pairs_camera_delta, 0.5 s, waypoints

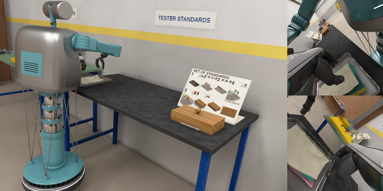R -402 -265 2112, 0 92 39, -81 -23 54, 47, tips 15 16 124, 21 78 126, 4 78 125. L -551 -234 1967, -4 96 28, -81 -19 55, 46, tips 15 -17 124, 21 -78 126, 4 -78 125. Base. Camera 548, 8 -95 -30

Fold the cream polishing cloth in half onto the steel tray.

R: position x=+67 y=+7 z=-47 rotation rx=+3.0 ry=-1.7 rz=+4.6 grip=+32 thumb thumb_x=+0 thumb_y=-16 thumb_z=+0 index index_x=+0 index_y=+15 index_z=+0 middle middle_x=+0 middle_y=+15 middle_z=+0 | L: position x=-11 y=-27 z=-19 rotation rx=+0.8 ry=-1.2 rz=+1.2 grip=+34 thumb thumb_x=+0 thumb_y=+18 thumb_z=+0 index index_x=+0 index_y=-17 index_z=+0 middle middle_x=+0 middle_y=-16 middle_z=+0 | base forward=+0 left=+0 turn_left=+0.0
